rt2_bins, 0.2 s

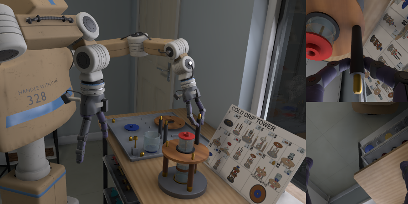R 365 -184 320, 0 0 -100, 0 100 0, 126, tips 0 -74 146, 0 74 147. L 603 247 249, 38 -19 -91, 44 90 0, 12, tips 0 15 145, 0 -14 145. Base. Camera 694 -810 687, -25 91 -33, 96 27 5

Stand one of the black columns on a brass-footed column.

0 128 128 128 128 128 128 0 128 128 128 128 128 128 128 128 129 128 128 128 241 128 144 135 128 105 139 128 128 128
